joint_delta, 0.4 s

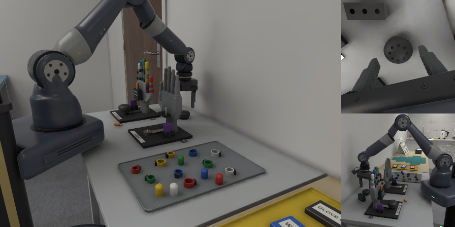R joints 24 54 72 0 54 -65, 547 -215 60, 0 0 -100, 66 -75 0, 72. Torso joints 472. Base. Camera -424 -663 362, 84 45 -30, 47 -88 0

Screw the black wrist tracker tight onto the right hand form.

R500539498500464496500 B500500500
